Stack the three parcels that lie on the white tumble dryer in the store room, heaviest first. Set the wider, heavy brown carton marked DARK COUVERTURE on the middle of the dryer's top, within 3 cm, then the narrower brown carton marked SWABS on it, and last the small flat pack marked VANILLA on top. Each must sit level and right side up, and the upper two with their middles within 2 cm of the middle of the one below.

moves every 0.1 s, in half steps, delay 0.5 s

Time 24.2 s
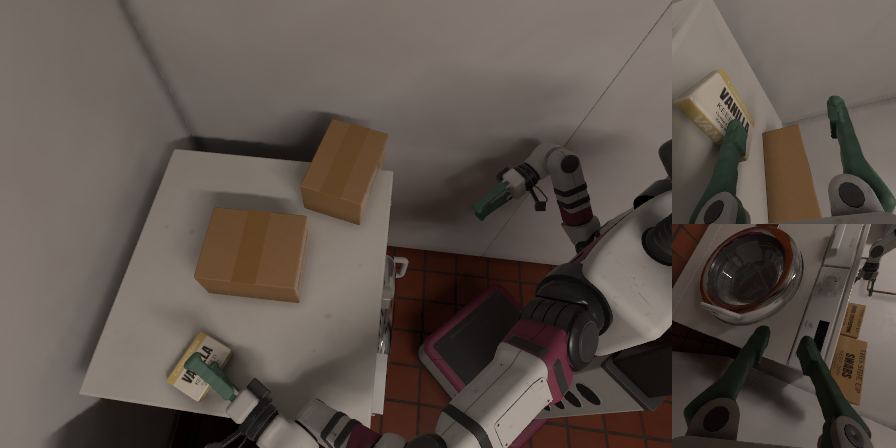C563 R586731372422539452459409492036e656735349 L437687275426498567502400499100e526648238

L531500499503516501500
L519500499502510499500
L510500501
hold
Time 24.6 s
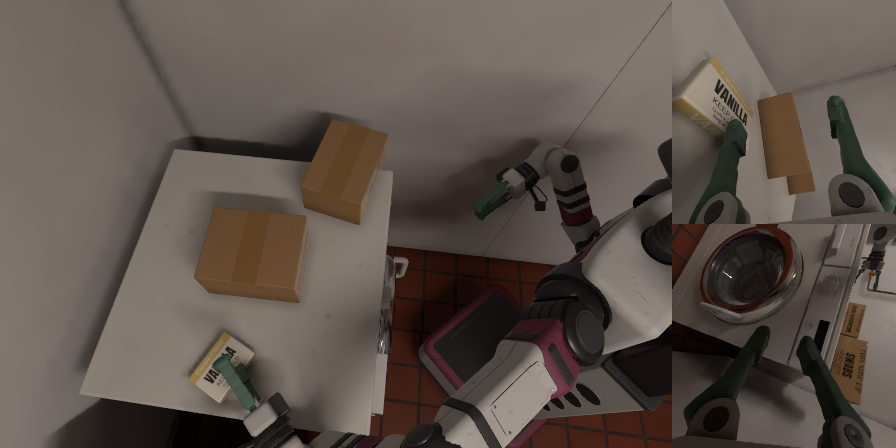C563 R586731372422540452459409492036e656735349 L449687274443498582501400498100e528648235

hold
R493486500498498501500 L498488501501502502500
R481470501495498503500 L497474502502504503472
R472452502493498504500 L494462506502508506500
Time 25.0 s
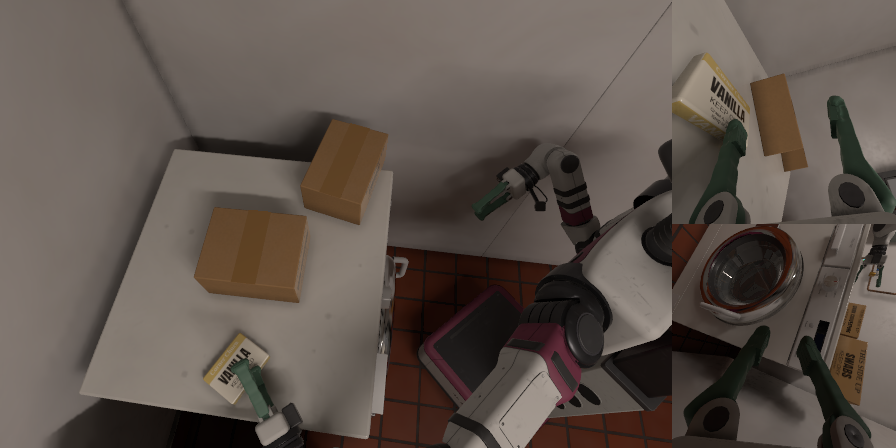C563 R586731372422540452459409492036e656735349 L455687274450495587502400496100e531651232

R467438498493496507500 L493456512501512512460
R466432496491494508500 L497458521497514517460
R468432492490494507500 L501468531493514522460
R470432494492494506500 L503476544488514529460
